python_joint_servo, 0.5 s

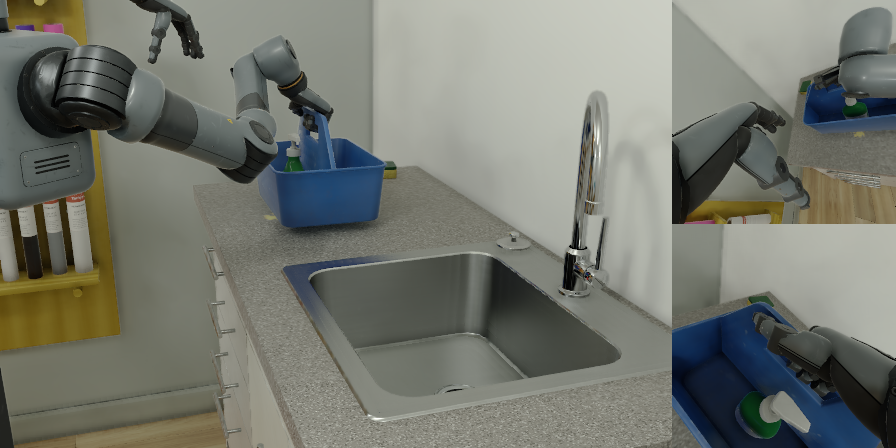R joints 57 16 -36 74 21 -88 63, 720 -47 335, -2 13 -99, 95 -29 -6, 0, tips 94 69 75, 25 45 65, 6 40 65, -13 34 57. L joints 102 84 -74 109 -92 77 -130, 529 156 529, 0 0 -100, -100 0 0, 96, tips 17 13 122, 29 -106 123, 6 -107 125, -18 -107 121. Torso joints 738. Camera -531 -1177 716, 72 61 -32, 64 -77 -1
right.servo_j([1.002, 0.287, -0.628, 1.295, 0.364, -1.530, 1.096])
right.gripper.move(0.000)
right.move_thumb(0.094, 0.069, 0.075)
right.move_index(0.025, 0.045, 0.065)
right.move_middle(0.006, 0.040, 0.065)
right.move_ring(-0.013, 0.034, 0.057)
left.servo_j([1.784, 1.467, -1.295, 1.906, -1.601, 1.336, -2.264])
left.gripper.move(0.096)
left.move_thumb(0.017, 0.013, 0.122)
left.move_index(0.029, -0.106, 0.123)
left.move_middle(0.006, -0.107, 0.125)
left.move_ring(-0.018, -0.107, 0.121)
torso.move(0.738)

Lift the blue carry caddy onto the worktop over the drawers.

right.servo_j([0.981, 0.282, -0.638, 1.286, 0.350, -1.504, 1.099])
right.move_thumb(0.085, 0.077, 0.076)
right.move_index(0.025, 0.044, 0.062)
right.move_middle(0.006, 0.042, 0.065)
right.move_ring(-0.013, 0.035, 0.055)
left.servo_j([1.783, 1.470, -1.295, 1.908, -1.601, 1.335, -2.263])
